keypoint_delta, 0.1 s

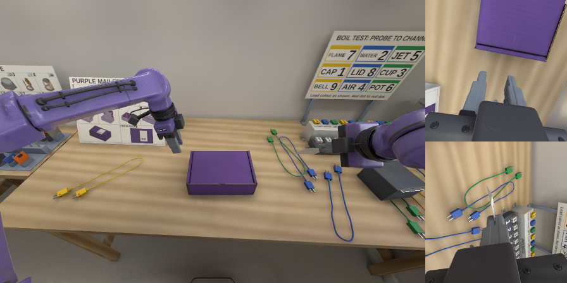R 319 309 306, 0 75 66, 0 -66 75, 0. L -121 372 379, 14 99 0, 1 -1 -100, 30. Base. Head 0 43. Camera 523, 0 68 73, 100 0 0

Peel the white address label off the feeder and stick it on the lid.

R427499521498505495498499502 L500500500500500500500500500 B500500500
